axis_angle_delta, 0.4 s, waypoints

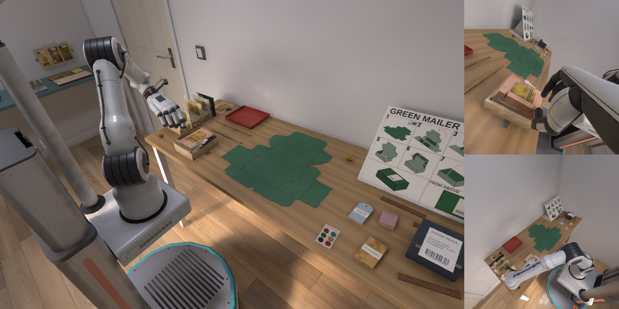R 434 253 123, 4 -22 -98, -6 -97 21, 19, tips 25 39 159, 24 96 162, 9 62 106, -14 57 94, -31 55 85. Base. Camera -144 -701 749, 55 58 -60, 66 -74 -10

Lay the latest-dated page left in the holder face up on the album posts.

position: 0.0 0.0 0.0; gripper: 9.6; thumb: -0.4 -5.4 1.7; index: -0.2 5.1 1.4; middle: 0.0 0.0 0.0; ring: 0.0 0.0 0.0; little: 0.0 0.0 0.0
